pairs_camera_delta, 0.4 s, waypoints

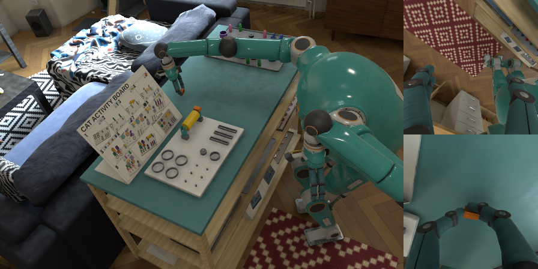R -104 -215 1722, 31 67 67, -7 -69 72, 14, tips 0 -20 144, 12 2 144, -12 20 146. L 334 129 1083, 14 68 72, -8 -72 69, 126, tips 0 75 145, 12 -74 147, -12 -74 147. Base. Camera 1923, -14 -68 -72

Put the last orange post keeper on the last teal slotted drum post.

R: position x=-3 y=-18 z=-20 rotation rx=+0.1 ry=-0.4 rz=+0.7 grip=-14 thumb thumb_x=+0 thumb_y=+7 thumb_z=-3 index index_x=+0 index_y=-3 index_z=-1 middle middle_x=+0 middle_y=-10 middle_z=-3 | L: position x=+0 y=+0 z=+0
